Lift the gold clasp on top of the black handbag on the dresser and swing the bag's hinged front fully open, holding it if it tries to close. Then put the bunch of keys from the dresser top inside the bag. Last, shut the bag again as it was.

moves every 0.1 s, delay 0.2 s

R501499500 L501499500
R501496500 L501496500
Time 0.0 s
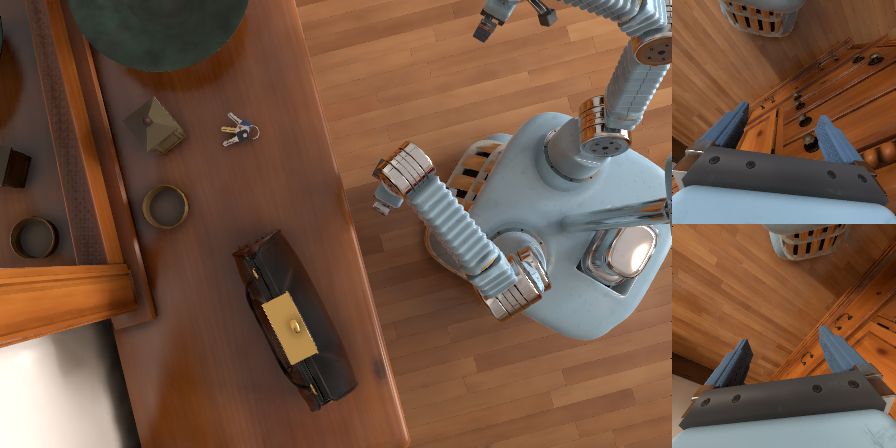C587 R582824370500600500450500414094e653796353 L531817283500600500450500414094e581796234

R501489499e499491500 L501489499e499491501
R501481499e499482500 L501481499e500482500
R501474499e499477500 L501474499e499477501
R501472500e497478500 L500472500e498478504
R500474500e497479500 L500474500e498479503
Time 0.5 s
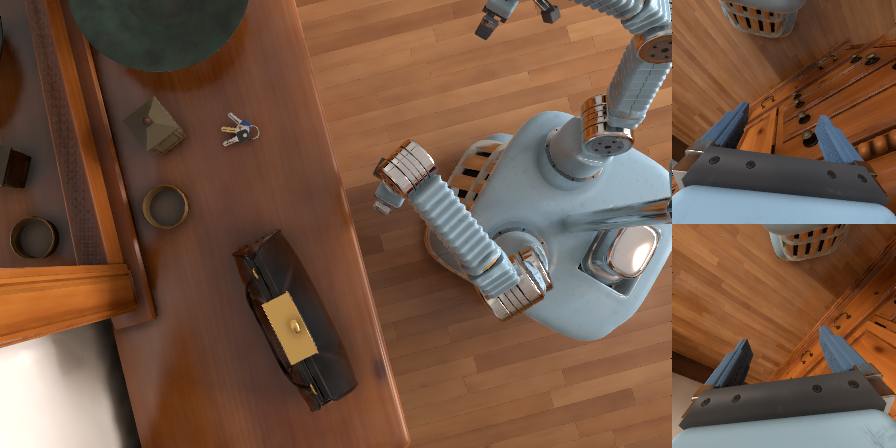C587 R582817370500600500450500414094e653790353 L531810283500600500450500414094e581790234

R500477500e499479500 L501477500e499479501
R501479499e500479500 L501479499e500479499
R501483499e502479500 L501483499e501478497
R501490500e502485501 L501490500e502485497
hold
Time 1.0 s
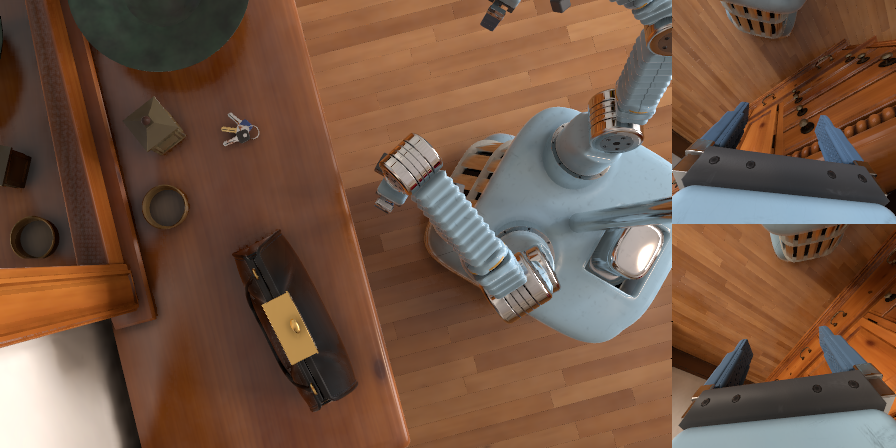C587 R582806370500600500450500414094e653779353 L531798283500600500450500414094e581779234

R501499500
hold
hold
L503491502511501503500
L506482506522502506496
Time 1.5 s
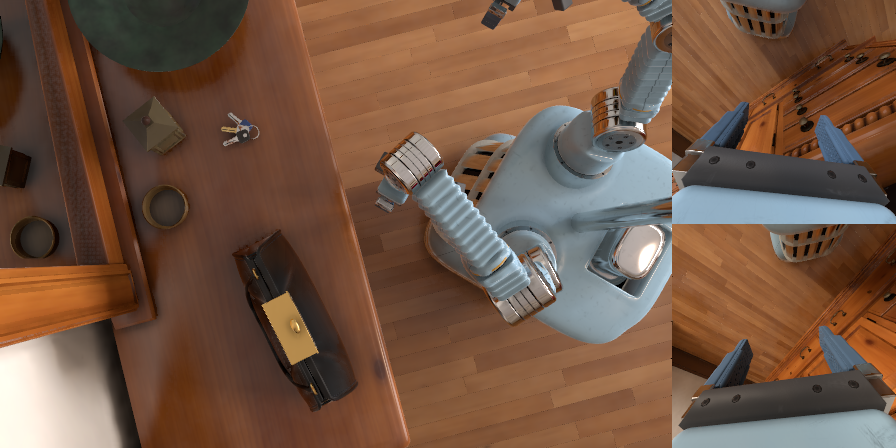C587 R582805371500600500450500414094e653778353 L531798283500600500450500414094e581777234

L509474507531503509500
L509470509534503510495
L509465507536502509500
L509461505538501508500
L509458502538499507500
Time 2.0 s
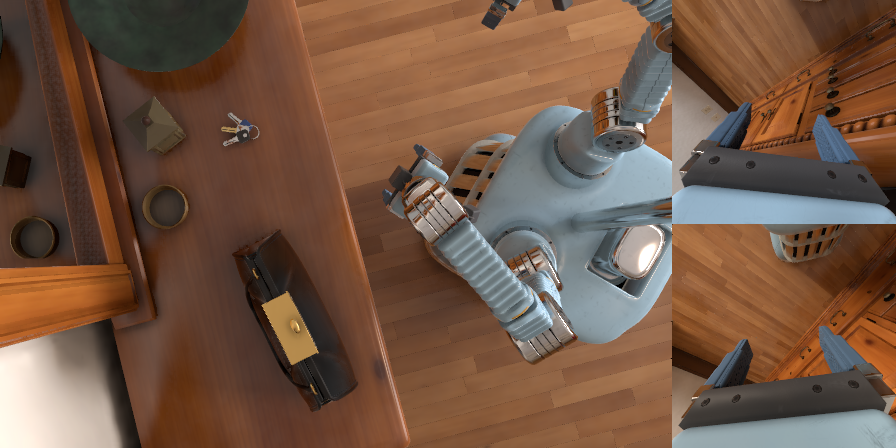C587 R582805371500600500450500414094e653778353 L534786287488586549444535425087e592778213

L509455500538497506495
L508453496538496505500
L507451492538494504497
L505451486537493503500
L503451482537492501500
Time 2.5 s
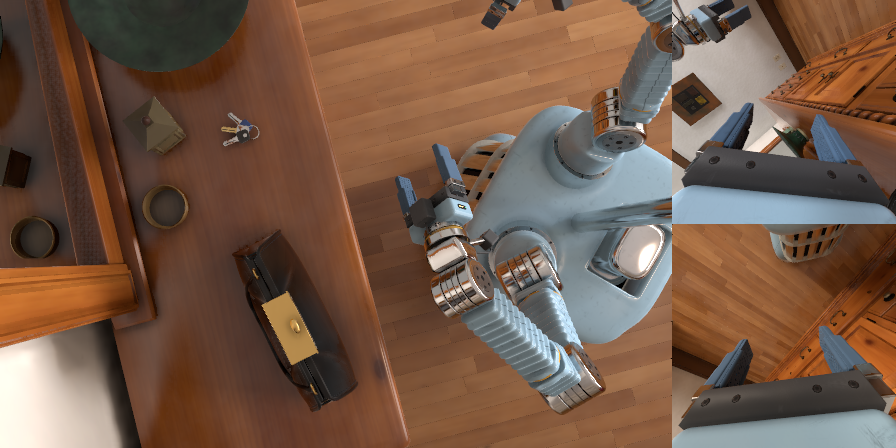C587 R582805370500600500450500414094e653778353 L538763286478535591442570459079e605785192

L499453477537490499500
L497455473536489498495
L495457468536488496500
L493460464536487494497
L490465460535486492500
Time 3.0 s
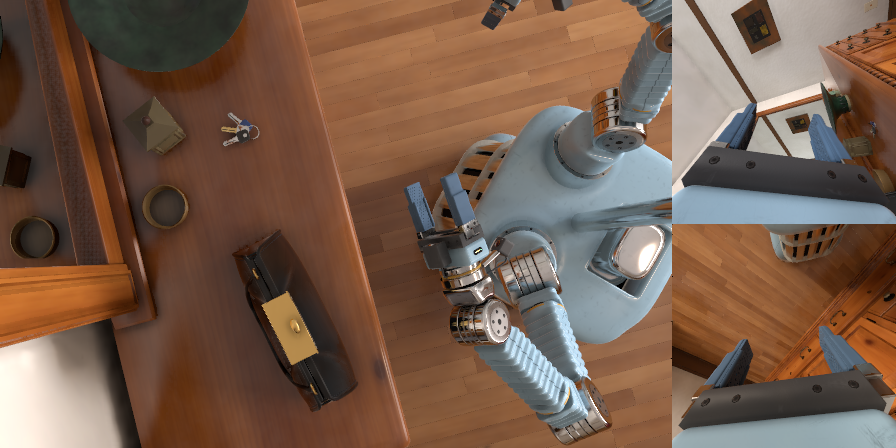C587 R582805370500600500450500414094e653778353 L537740274460475588448585501074e611797177

L488470457534486491500
L485476454533485489500e490513489
L483481453532484487495e498503497
L483486454530484485500e505495504
L482492453529484483497
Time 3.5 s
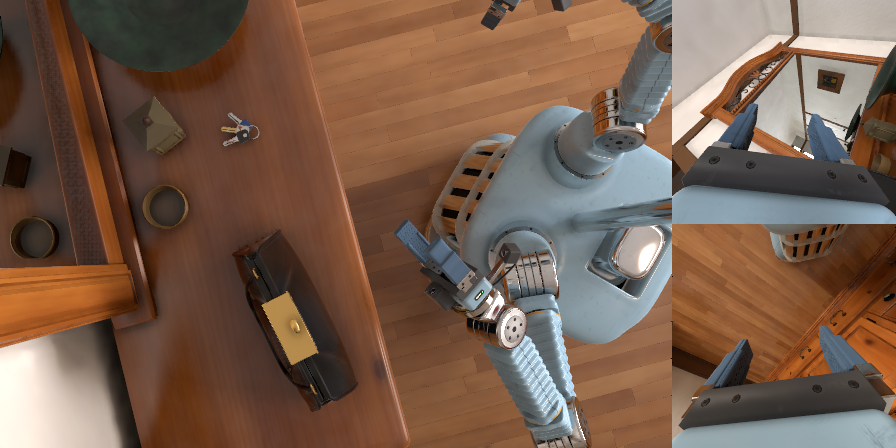C587 R582805370501600500450500414094e653778353 L529726251433443548459582540066e607805170

L481498453528484481500
L481504454527484479500
L481510457526484477500e505481519
L482514458524484475495e499481520
L483519461522485473500
